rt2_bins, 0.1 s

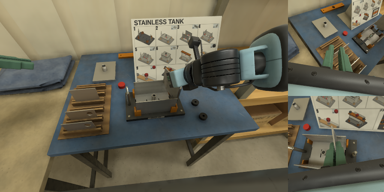R 523 -141 148, 67 22 -71, 31 -95 0, 3. L 520 310 242, 57 -57 -59, -71 -70 0, 13. Base. Head -5 50. Camera 181 -7 464, 64 -6 -77, -9 -100 0

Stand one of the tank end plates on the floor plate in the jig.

0 129 127 126 128 128 119 255 128 128 128 128 128 128 225 128 128 128 128 128
